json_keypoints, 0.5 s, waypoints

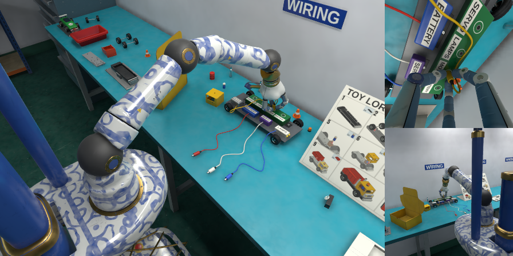R 742 -22 68, 31 1 -95, 95 0 31, 13, tips 0 -14 144, 13 8 145, -13 7 144. Base. Camera -21 -530 790, 42 59 -69, 79 -61 -5
{"arm": {"points": [705.4, -23.0, 182.5, 726.7, -22.0, 63.3, 758.2, -21.9, 73.5], "thumb": [0.0, -13.8, 144.4], "index": [13.2, 7.8, 144.6], "middle": [-12.5, 7.2, 144.3]}, "base": [0.0, 0.0, 0.000]}

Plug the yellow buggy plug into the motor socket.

{"arm": {"points": [695.9, -22.6, 209.1, 707.5, -21.7, 86.7, 758.2, -21.6, 103.1], "thumb": [0.0, -27.8, 147.4], "index": [20.0, 11.9, 146.2], "middle": [-20.1, 11.8, 146.1]}, "base": [-0.2, 0.1, 0.000]}
